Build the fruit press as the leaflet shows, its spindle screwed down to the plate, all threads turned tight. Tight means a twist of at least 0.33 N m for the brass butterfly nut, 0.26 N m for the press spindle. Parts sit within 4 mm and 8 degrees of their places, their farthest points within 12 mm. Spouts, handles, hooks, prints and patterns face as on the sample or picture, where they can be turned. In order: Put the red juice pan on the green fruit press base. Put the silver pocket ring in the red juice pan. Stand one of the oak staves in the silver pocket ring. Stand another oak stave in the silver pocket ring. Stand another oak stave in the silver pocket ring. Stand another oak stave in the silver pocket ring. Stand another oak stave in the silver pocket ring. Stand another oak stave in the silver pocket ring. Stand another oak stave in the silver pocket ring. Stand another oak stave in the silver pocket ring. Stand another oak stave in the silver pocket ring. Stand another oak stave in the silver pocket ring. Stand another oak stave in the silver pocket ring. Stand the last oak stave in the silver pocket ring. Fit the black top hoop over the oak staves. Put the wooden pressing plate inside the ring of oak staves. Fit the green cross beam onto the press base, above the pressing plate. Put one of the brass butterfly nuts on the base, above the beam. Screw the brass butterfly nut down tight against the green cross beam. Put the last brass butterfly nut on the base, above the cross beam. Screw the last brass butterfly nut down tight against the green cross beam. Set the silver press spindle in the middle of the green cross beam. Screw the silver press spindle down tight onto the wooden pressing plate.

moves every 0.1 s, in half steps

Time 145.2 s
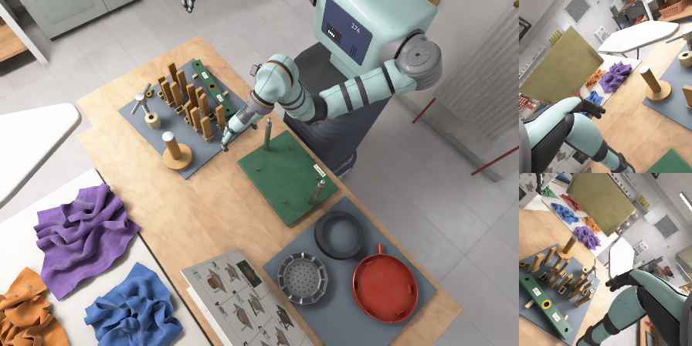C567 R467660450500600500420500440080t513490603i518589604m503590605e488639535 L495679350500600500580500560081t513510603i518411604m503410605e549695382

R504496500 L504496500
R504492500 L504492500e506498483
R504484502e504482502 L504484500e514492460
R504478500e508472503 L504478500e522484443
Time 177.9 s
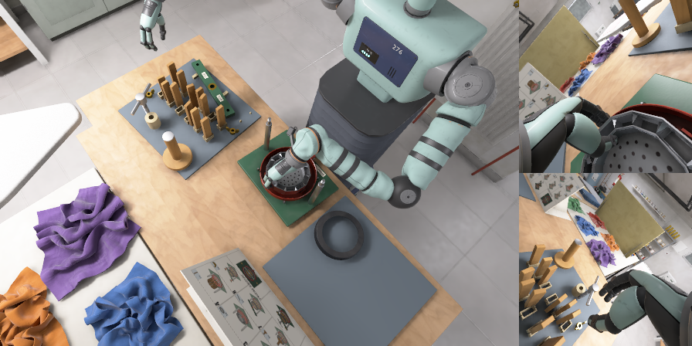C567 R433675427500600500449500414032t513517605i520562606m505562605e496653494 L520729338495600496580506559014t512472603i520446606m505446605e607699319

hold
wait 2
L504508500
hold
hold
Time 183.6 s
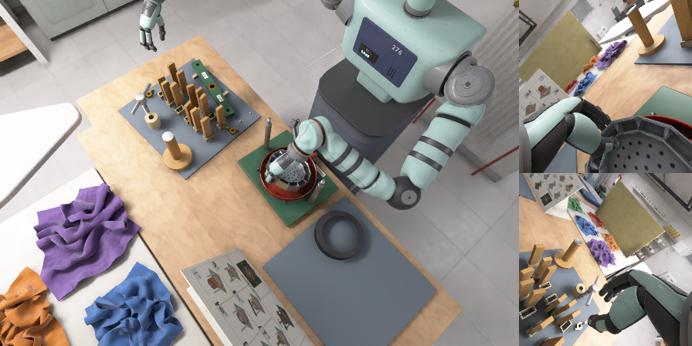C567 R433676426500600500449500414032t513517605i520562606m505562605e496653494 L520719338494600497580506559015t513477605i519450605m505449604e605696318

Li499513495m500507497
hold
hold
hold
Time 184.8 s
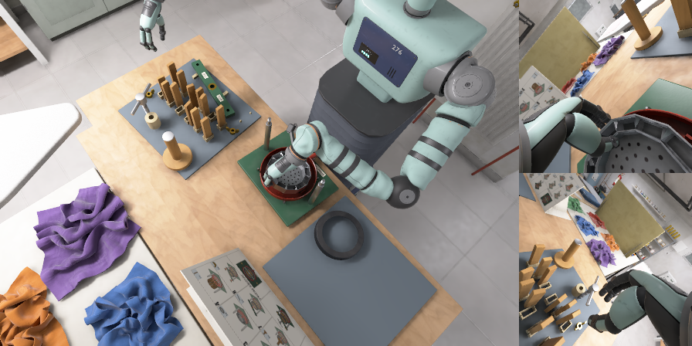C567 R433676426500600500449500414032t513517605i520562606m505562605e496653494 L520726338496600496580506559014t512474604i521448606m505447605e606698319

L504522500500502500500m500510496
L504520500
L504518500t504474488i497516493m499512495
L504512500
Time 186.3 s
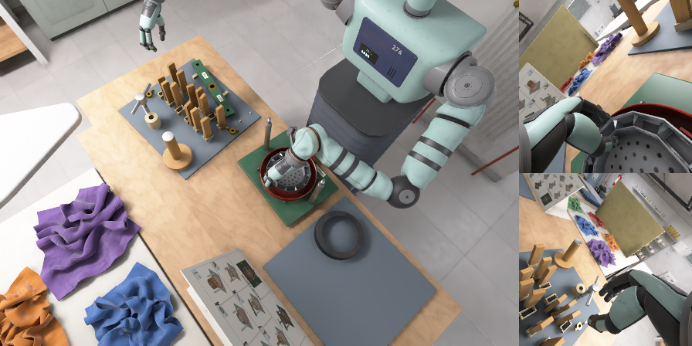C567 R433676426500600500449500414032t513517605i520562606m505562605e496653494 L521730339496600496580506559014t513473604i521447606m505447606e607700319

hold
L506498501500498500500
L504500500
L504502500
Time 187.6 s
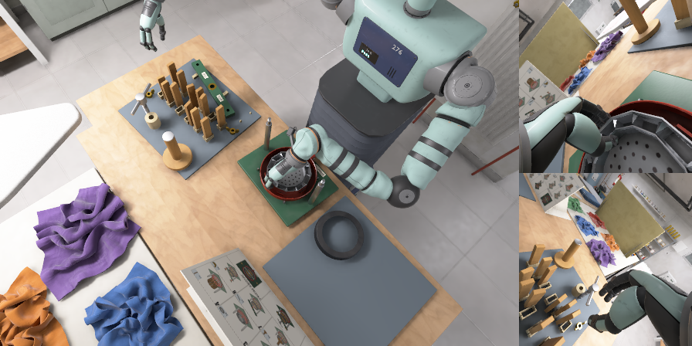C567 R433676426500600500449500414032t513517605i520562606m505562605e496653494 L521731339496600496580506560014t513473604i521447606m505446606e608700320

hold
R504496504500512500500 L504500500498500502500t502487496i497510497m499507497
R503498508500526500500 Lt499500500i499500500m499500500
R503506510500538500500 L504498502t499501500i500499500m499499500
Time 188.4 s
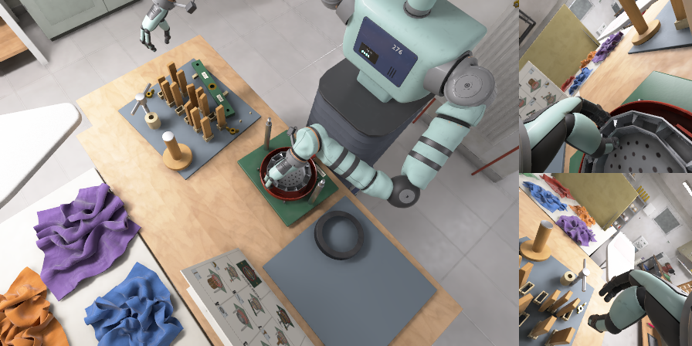C567 R433681430500600500414500448032t513517605i520562606m505562605e499650499 L521730339495600495579507560020t513476604i522444606m505443606e608701320

R505522509500560500500 L502448500500502502500t500504500i499497499m500498499
R505524509500560500500 L504440502500508502500
R503524510500558500500 L510442501500518500500i499500500
R503524510500558500500 L520452502500534498500t500501501
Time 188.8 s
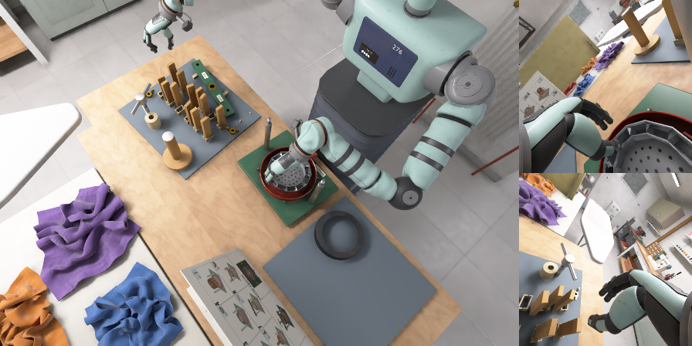C567 R433687432501600500400501491032t513517605i520562606m505562605e497650497 L522719339494600495584507555026t513479604i521441605m505441605e607696317

R505524509500560502500 L533464504498548498500m500501500
R505524509500560502500 L543472505498556500500
R505524509500558500500 L547478505500560500500
R503524510500558500500 L549484504500560500500
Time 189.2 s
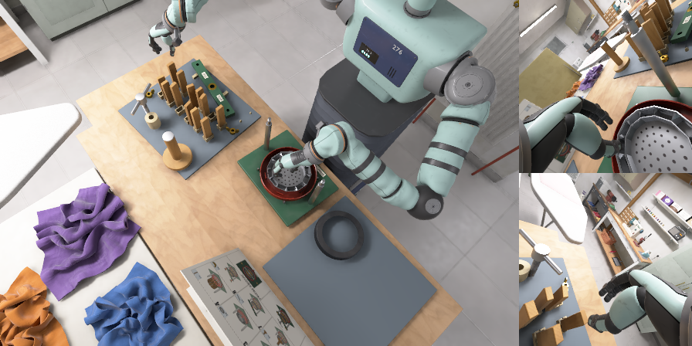C567 R434693435500600500407500535032t513517605i520562606m505562605e495652491 L530713340493600497598507517026t512480605i520441605m505442605e618691308

R503526510502558500500 L549486504498560500500
R503526508502556500500 L549490506498558500500
R503526506500548502500 L549490504500552502500
R503530506500532502500 L559490505500542500500
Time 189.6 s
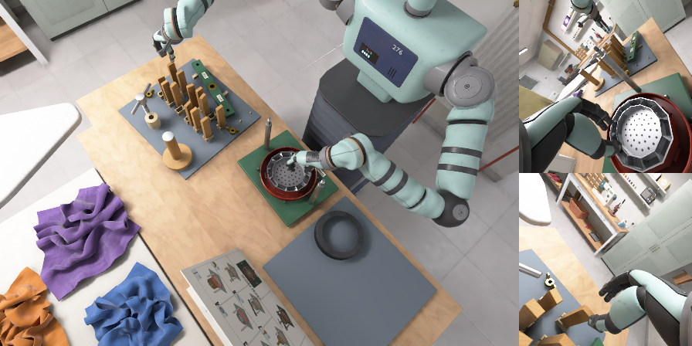C567 R433700436500600500429500570032t513517605i520562606m505562605e492655483 L540710341491600498596508474026t512480605i520441605m505442605e630687303

R504530504500516500500 L571490506498530500500
R504518502 L593488501498522502500
R504504500 L610486491498518502500e612474495
L605488470498516502500
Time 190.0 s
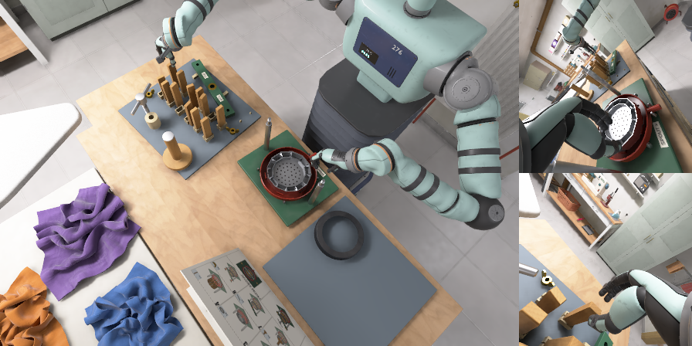C567 R434705437501600500434500575032t513517605i520562606m505562605e491657481 L559708341489599498590509457026t512480605i520441605m505442605e649682301

L592488445498516502500
L577490421498516502500e603446516
L562490406498514502500e583458521
L546492414496498502500
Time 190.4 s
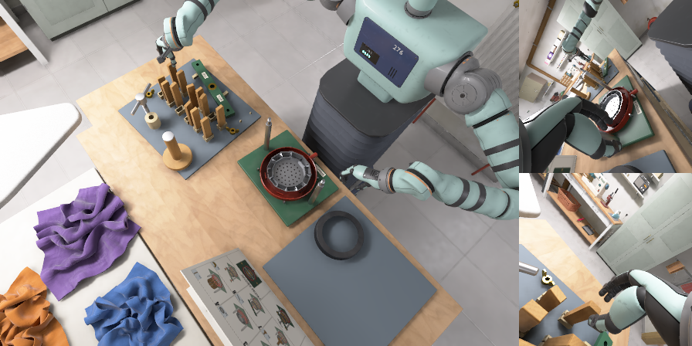C567 R434705436500600500434500575032t513517605i520562606m505562605e491657481 L575706328486599498584511447026t512480605i520441605m505442605e672671304

L536496429496478502500
L533498438498458500500
L531498440498446500500
L528504442496440502500
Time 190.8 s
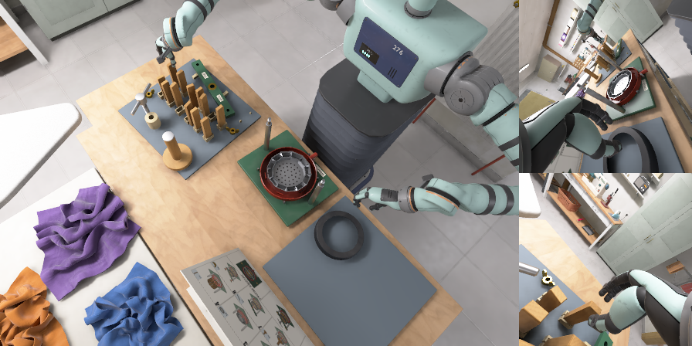C567 R434705436500600500434500575032t513517605i520562606m505562605e491657481 L582705312486599493593511466026t512480605i520441605m505442605e683663309

L526512445494440503500e524484517
L519524456496448500500e517516512
L513536470498460500500e507536507
L509544487498476500500
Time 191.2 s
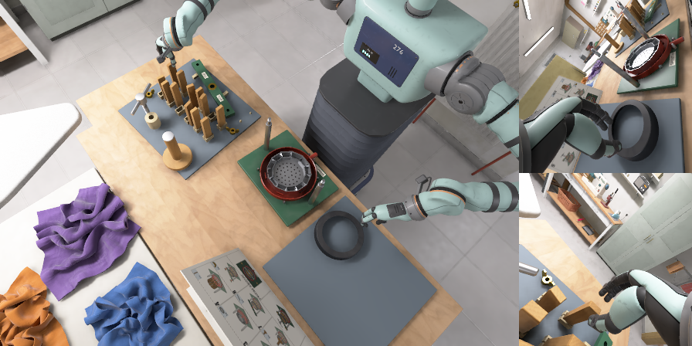C567 R434705436500600500434500575032t513517605i520562606m505562605e491657481 L587711300489598486599512509026t512480605i520441605m505442605e688664312

L504544498
L502526502
hold
hold
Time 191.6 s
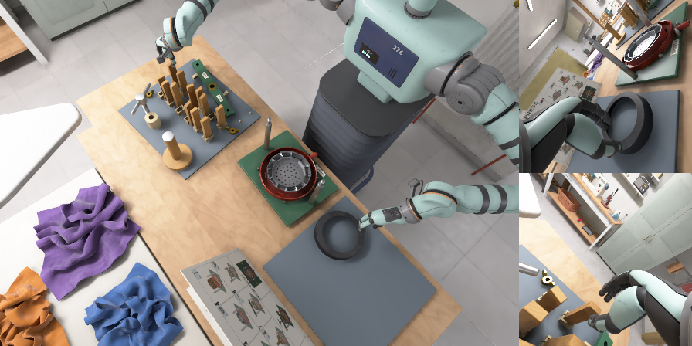C567 R434705436500600500434500575032t513517605i520562606m505562605e491657481 L587717299490598485598512512026t512480605i520441605m505442605e688670313

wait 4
L500496502
hold
hold
hold
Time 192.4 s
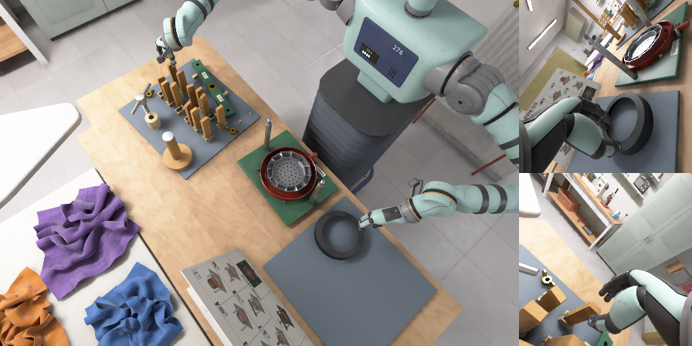C567 R434705436500600500434500575032t513517605i520562606m505562605e491657481 L587717300490598485598512512026t512480605i520441605m505442605e688670313

R502512502500498500500t500506500i500494500m500495500
R502530502500494502500
R500534502498494502500t500506500i500494500m500495500
R500530502498494500500t500505500i500494500m500495500
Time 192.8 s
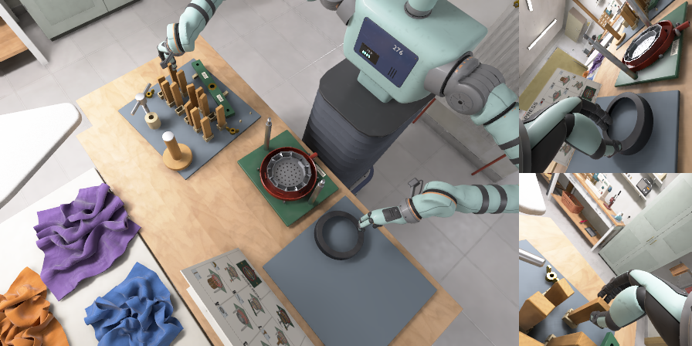C567 R434711436500600500431500572021t513523605i520556606m505557605e491659482 L587717300490598485598512512026t512480605i520441605m505442605e688670313

R502518504t500504500i500494500m500495500
Rt500504500i500494500m500495500
Rt500505500i500493500m500495500
Rt500505500i500494500m500495500
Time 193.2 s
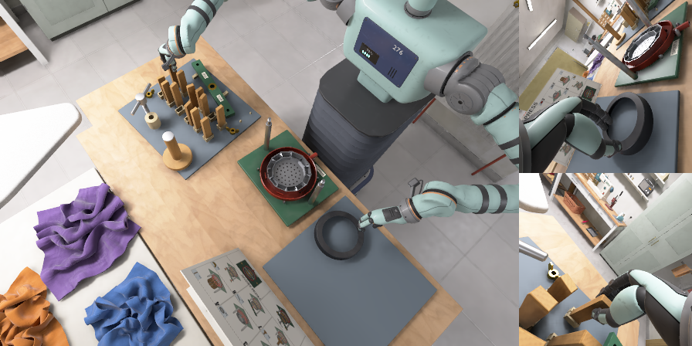C567 R434713437500600500430500572010t513527605i520549606m505551606e492661482 L587717300490598485598512512026t512480605i520441605m505442605e688670313

Rt500503500i500495500m500495500
Ri500497499m500499499
Rt500507497i499496498m500498498
Rt501512496i499494498m500497498
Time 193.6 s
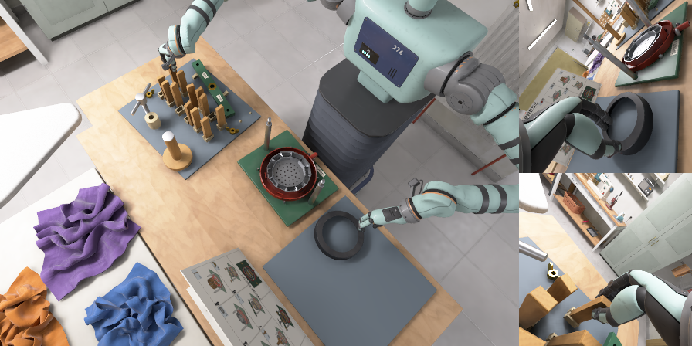C567 R434713437500600500430500572008t513527605i520547606m505549605e492661482 L587717300490598485599512512026t512480605i520441605m505442605e688670313

Rt501514496i498494498m500495498
Rt502512496i498493497
R502494500
R502488500
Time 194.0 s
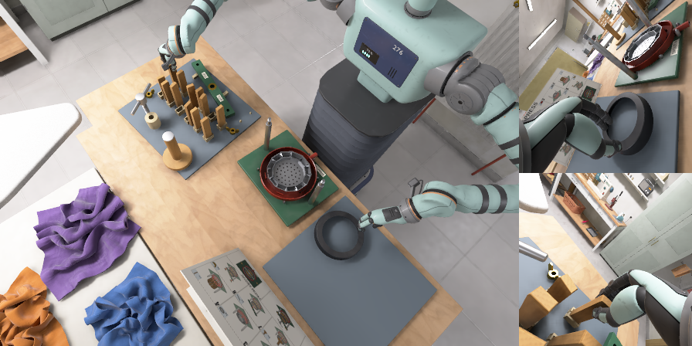C567 R434712437500600500430500572007t513528604i520547606m506549605e492660482 L587717300490598485598512512026t512480605i520441605m505442605e688670313

R502478502
R502462502
R504450504
R518442514500496500500
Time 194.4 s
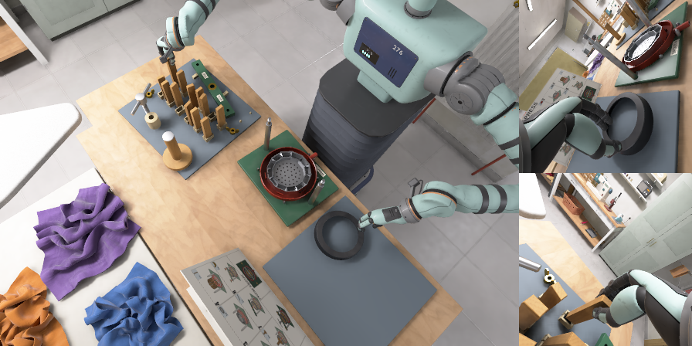C567 R435704437500600500430500571007t513528604i520547606m506549605e492657483 L587717300490598485599512512026t512480605i520441605m505442605e688670313

R537440524500490500500
R563450525500486500500
R586466514500484500500
R593478483500482500500
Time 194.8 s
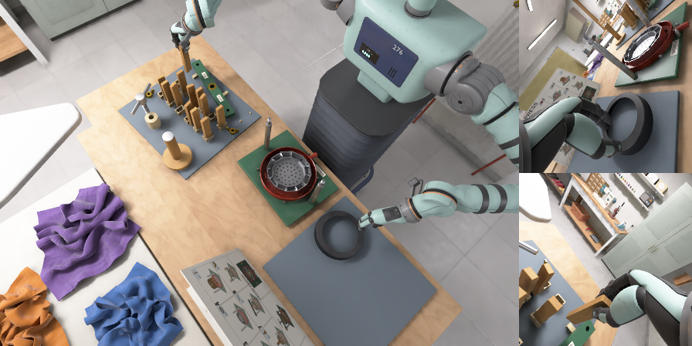C567 R449695440498600500422499563007t513528604i520547606m506549605e496648494 L587717300490598484598512512026t512480605i520441605m505442605e688670313

R591486449502482498500
R585490430502482498500
R580492422500480498500
R577492419500480498500e481470440
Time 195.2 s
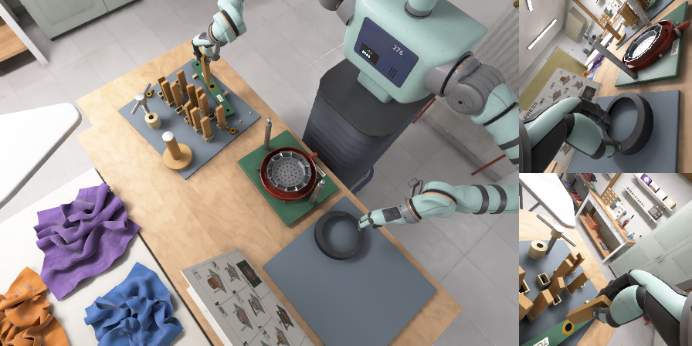C567 R467694425499600500414499551007t513528604i520547606m506549605e494646489 L587717299490598485599512512026t512480605i520441605m505442605e687670313

R577492419500480498500e487432425 Le500500500
R577490419500480498500e496412414
R573490419500480498500e505414407
R567488416500480498500e513424402
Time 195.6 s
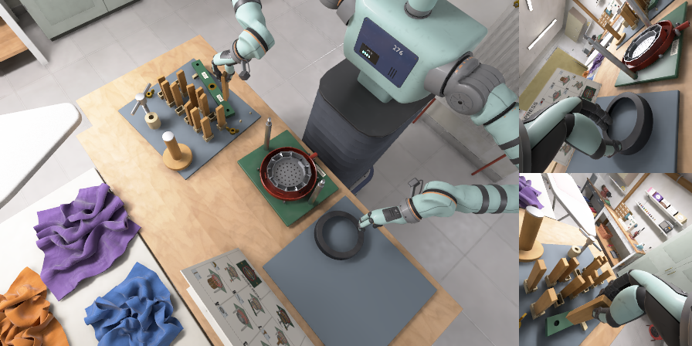C567 R483692406499600500407499537007t513528604i520547606m506549605e493629471 L587717300490598485598512512026t512480605i520441605m505442605e687669313

R562490412498480498500e515448402
R556492409498480498500
R550492408500480500500 L500496502
R548492406500478500500
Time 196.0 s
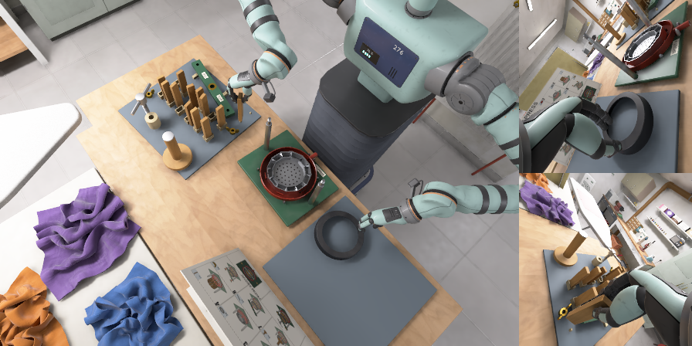C567 R495691386499600501403499523007t513528604i520547606m506549605e496622449 L587717299490598485598512512026t512480605i520441605m505442605e687669313

R547492404498478498500
R547494404498480498500
R550496406498480500500e523524421
R552500407498478500500e527528422
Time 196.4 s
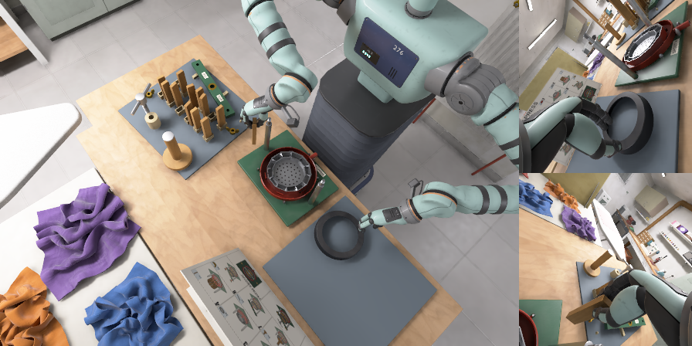C567 R506691364499600501400499507007t513528604i520547606m506549605e502624430 L587717299490598485598512512026t512480605i520441605m505442605e687669313

R552506411498478498500e530530428
R549516420498480500500
R543528435496484500500
R528536461496488498500
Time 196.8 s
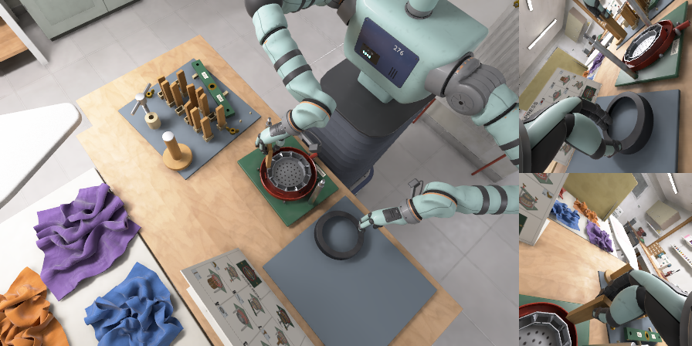C567 R515695348499600501400499495007t513528604i520547606m506549605e509630415 L587717299490598485598512512026t512480605i520441605m505442605e687669313

R510536485
R502522498498498500500
hold
hold
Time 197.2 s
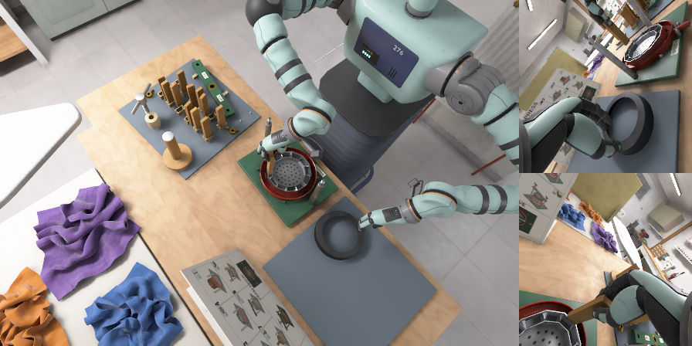C567 R517700346499600500400499492007t513528604i520547606m506549605e510634412 L587717299490598485598512512026t512480605i520441605m505442605e687669313

hold
hold
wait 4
R498496504
Rt503512496i499494498
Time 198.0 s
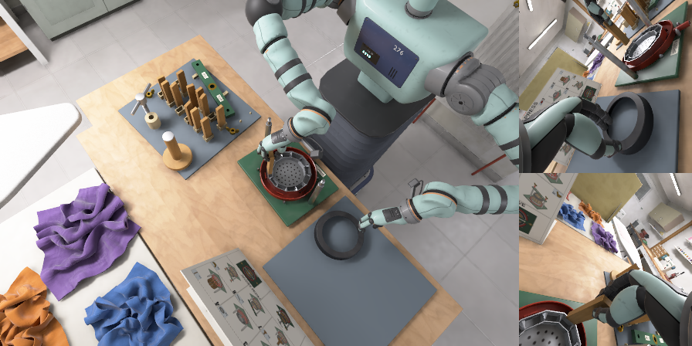C567 R517700346499600500400499492007t513528604i520547606m506549605e509634413 L587717299490598485598512512026t512480605i520441605m505442605e687669313

hold
hold
R506502503502506500500
R511506505504512502500
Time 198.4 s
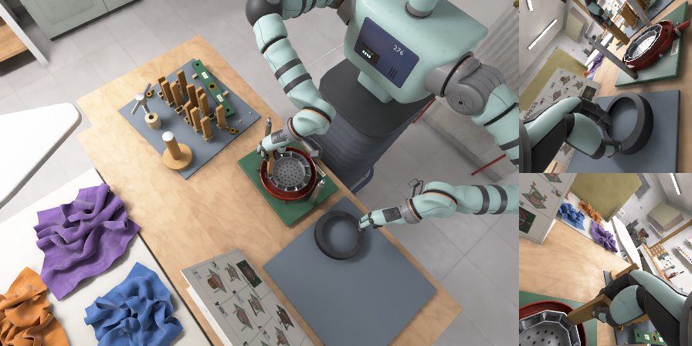C567 R517700346500600501400500494007t514529604i520548606m506549605e510634412 L587717299490598485598512512026t512480605i520441605m505442605e687669313

R509512505502508502500
R504520504
R502524504
R500524504
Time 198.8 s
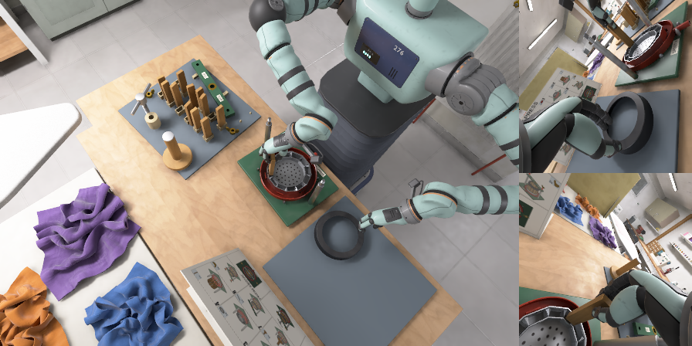C567 R518705346499600502400499497007t514529604i520548606m506549605e511636410 L587717299490598485598512512026t512480605i520441605m505442605e687669313

R500522502
R500520502t501511497
hold
R500502504
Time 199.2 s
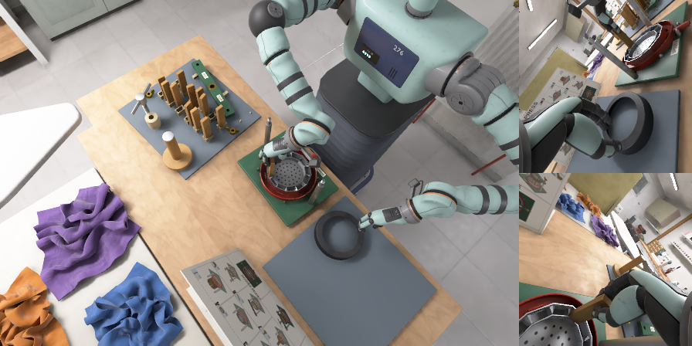C567 R518709346499600502400499497007t514528604i520548606m506549605e512639409 L587717299490598485598512512026t512480605i520441605m505442605e687669313

hold
hold
R500496502t501509497i499495498m499496498
Rt500503499i500498499m500499499
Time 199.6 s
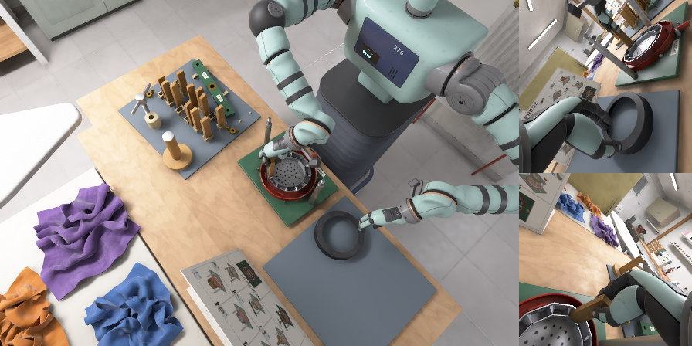C567 R518709346499600502400499497007t513528605i520548606m506549605e511639409 L587717299490598485598512512026t512480605i520441605m505442605e687669313

R500496502t500499500i500501500m500501500
R500490504t500499500i500501500
R500468504t500498500i500502500m500502500e498488504
R498446504500502500500t500498500i500503500m500503500e497476510
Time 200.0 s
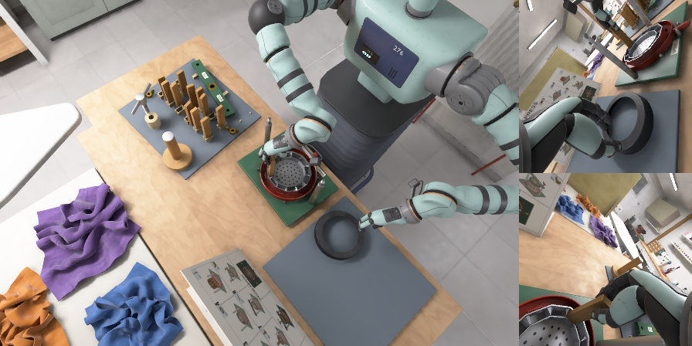C567 R518705346499600502400499497012t513526605i521550606m506551605e511638410 L587717299490598485598512512026t512480605i520441605m505442605e687669313

R495434509t500495500i500507500m500506500
R488432517500504500500t500490500i499512500m500510500
R466446538500512500500t500492500
R447462561500518500500
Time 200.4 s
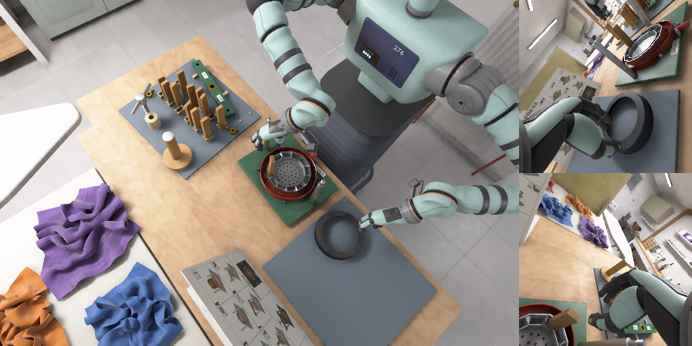C567 R514694350499600501400499502028t513519605i520560606m506559605e509629415 L587717299490598485598512512026t512480605i520441605m505442605e687669313

R431476578500522500500i500502500
R420486590500524500500e456488575
R416494594500526500500
R416496594500526500500
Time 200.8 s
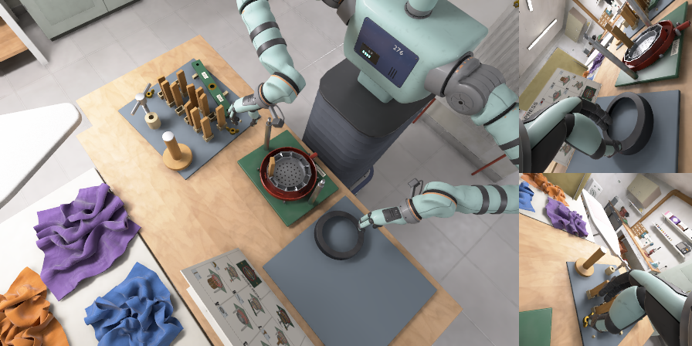C567 R495690371500600501402500522032t513517605i520562606m506561605e500624432 L587717299490598485598512512026t512480605i520441605m505442605e687669313

R416498594502526500500
R416498592502526500500
R416498592500526500500e477514579
R416500594500526500500
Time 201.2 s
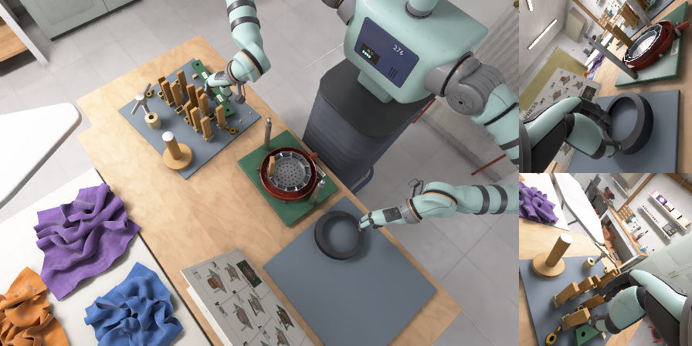C567 R479690388500600500408500538032t513517605i520562606m506561605e495625450 L587717299490598485598512512026t512480605i520441605m505442605e688669313

R416500594500526502500
R418500594500526502500
R418500594500526500500
R418502592500526500500
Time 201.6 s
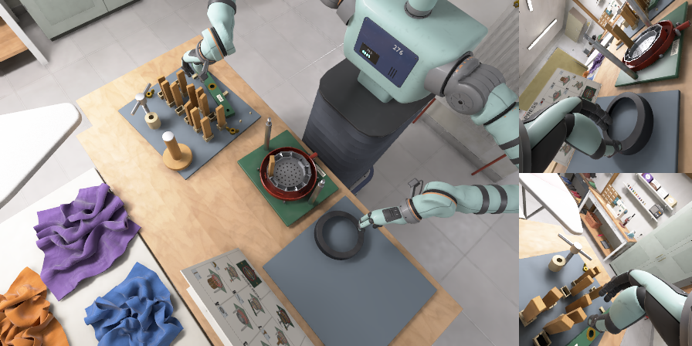C567 R458691411501600500419501558032t513517605i520562606m506561605e493627467 L587717299490598485598512512026t512480605i520441605m505442605e687669313

R421508588500524502500
R429516581500522502500
R445530563500518502500
R464542540500512502500
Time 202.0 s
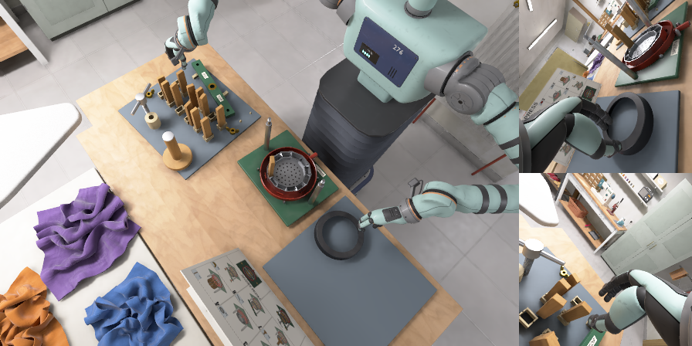C567 R444697427500600500429501570032t513517605i520562606m506561605e493631475 L587717300490598485598512512026t512480605i520441605m505442605e687669313

R484548520500506502500
R499546506
R502526500
R502506500500500500500
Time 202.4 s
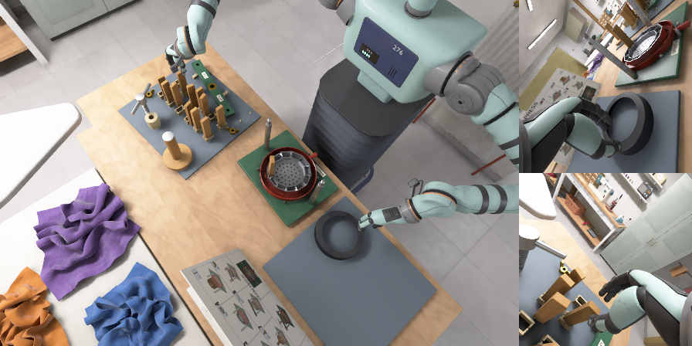C567 R442705428500600500430500571032t513517605i520562606m506561605e492636474 L587717299490598485598512512026t512480605i520441605m505442605e687669313

hold
hold
R502496502
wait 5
R502498500
hold
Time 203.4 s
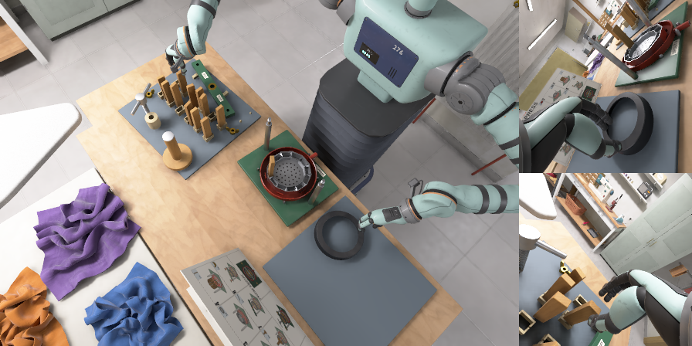C567 R443705428500600500430500571032t513517605i520562606m506561605e492636474 L587717299490598485598512512026t512480605i520441605m505442605e687669313

hold
hold
R502512502t500506500i500493500m500495500
R502528502
R500534502t500506500i500493500m500495500
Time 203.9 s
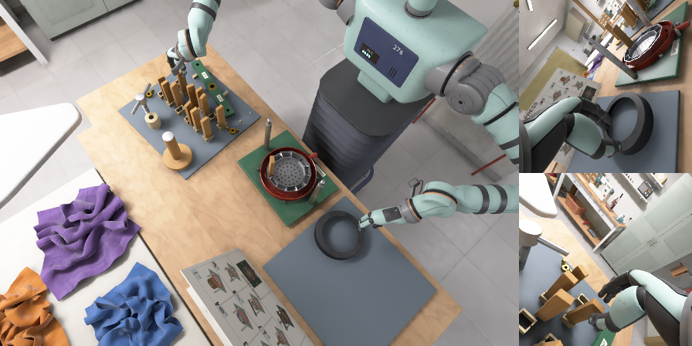C567 R443708428500600500430500571024t513521605i520557606m506558605e491637473 L587717299490598485598512512026t512480605i520441605m505442605e687669313

R500530500t500505500i500493500m500495500
R502516502t500505500i500493500m500495500
R502502502i500493499m500495500
Rt499505500i500493499m500495500
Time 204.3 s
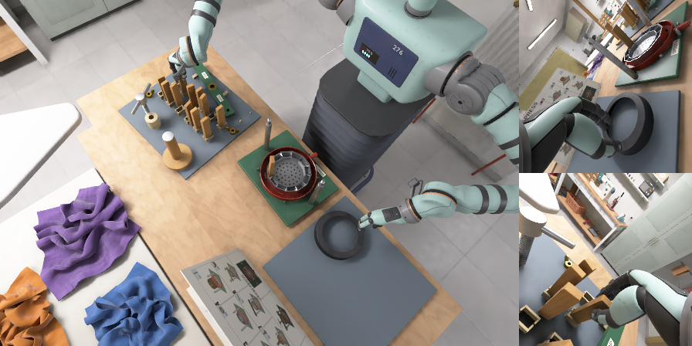C567 R443713428500600500430500571012t513526605i520549606m506552605e491639472 L587717299490598485599512512026t512480605i520441605m505442605e687669313

Rt499505500i500493500m500495500
Rt500501500i500499500m500495500
Rt500500499i499500499
Rt501507498i499495498m500498499
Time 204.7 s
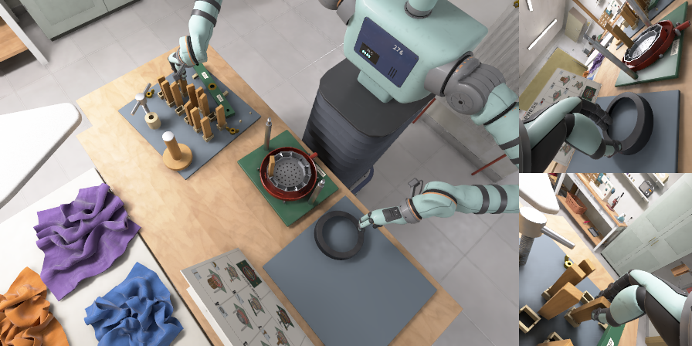C567 R443713428500600500430500571009t513525605i520547607m506548606e491639472 L587717299490598485598512512026t512480605i520441605m505442605e687669313

Rt501513496i499493497m499498498
Rt501516495i499492497m499497497
hold
R502496502t501514496m500495498
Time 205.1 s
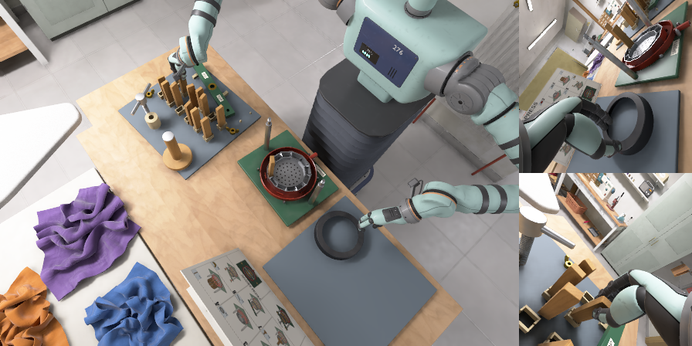C567 R443713428500600500430500571007t512528605i521547606m505549605e491639472 L587717299490598485598512512026t512480605i520441605m505442605e687669313

R502486502t501513496
R502476502
R502464502
R504452502500498500500
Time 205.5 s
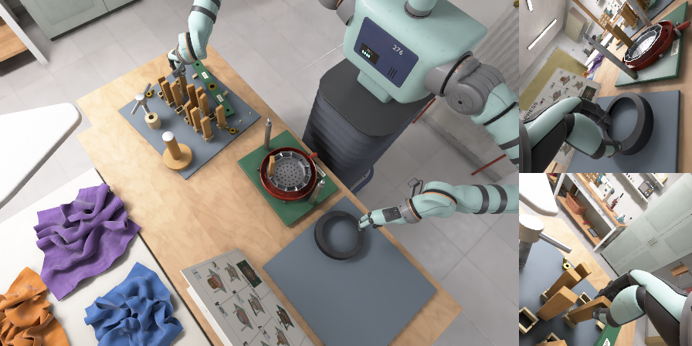C567 R443708428500600500430500571007t512528605i521546606m506549605e491637473 L587717299490598485599512512026t512480605i520441605m505442605e687669313

R520442500500492500500
R540440499500486500500
R570452494500478500500
R593468487500472500500
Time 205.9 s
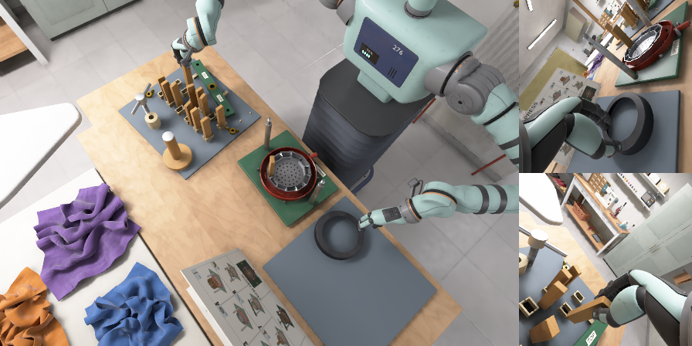C567 R449698427500600500424500565007t512528605i521546606m506549605e494631480 L587717299490598485599512512026t512480605i520441605m505442605e687669313

R600480474500468500500
R598486461502468498500
R590490445502468498500
R585492432500468498500t503513496
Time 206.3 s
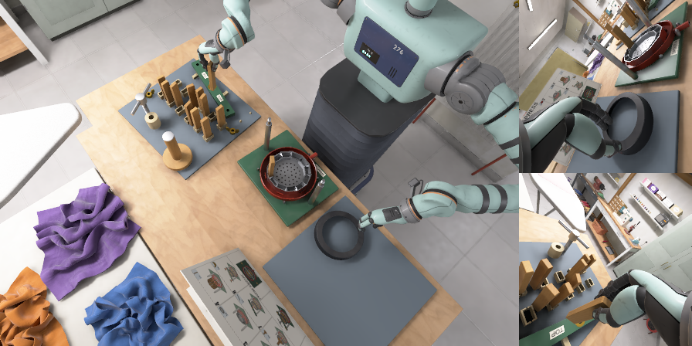C567 R472694418499600500409499542007t512528605i521546606m506549605e495628479 L587717300490598485598512512026t512480605i520441605m505442605e687669313

R578494423500468498500
R571494419500468498500
R563494414500468498500
R552492407500468500500
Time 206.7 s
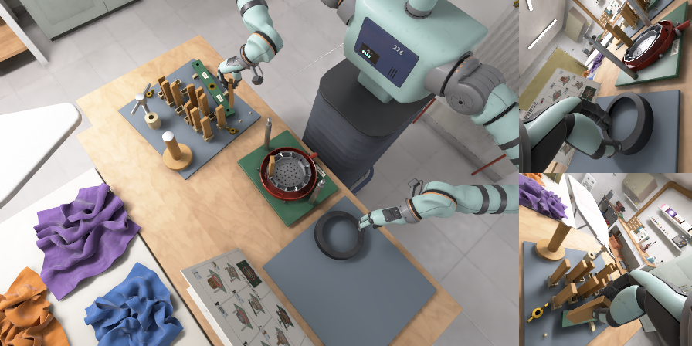C567 R486693403500600500403499522007t513528605i521546606m506549605e494625464 L587717299490598485599512512026t512480605i520441605m505442605e687669313

R541492403500468500500
R535492399498468498500
R531494400498468498500
R527494400498468500500
